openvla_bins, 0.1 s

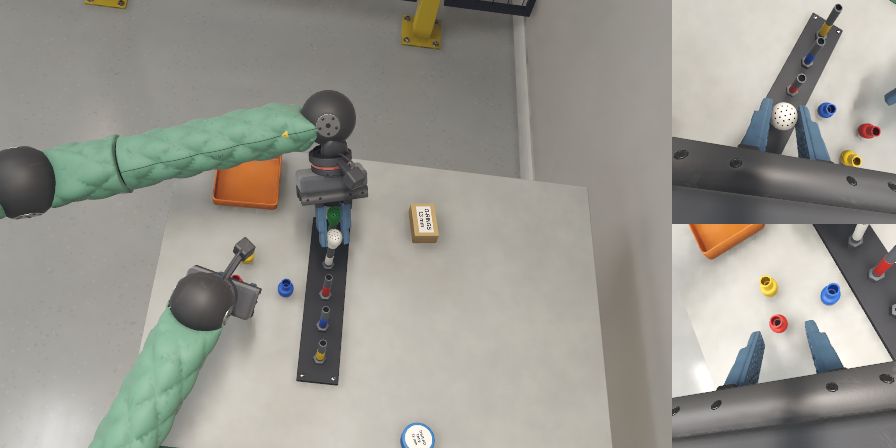R -166 100 1412, 11 -6 99, 94 33 -8, 46. L -3 22 1444, 4 92 40, -97 13 -20, 27. Camera 1350, 10 -52 -85

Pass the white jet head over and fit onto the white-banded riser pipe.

128 128 128 128 128 128 107 128 129 130 128 128 128 0
